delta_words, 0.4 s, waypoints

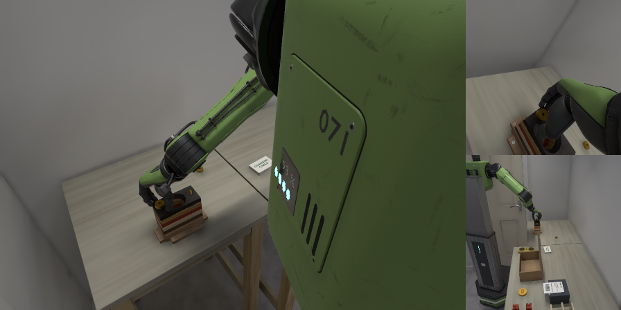R -201 561 506, 0 100 0, -88 0 48, 36, tips 15 21 124, 24 72 125, 7 72 125, -10 40 66. Base. Camera 686, -1 62 78, 100 2 0

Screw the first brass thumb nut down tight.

R left 2 down 1 away 1 ccw 41 tipright 1 close 9t500505500i500496500m500497500r500500500 B500500500
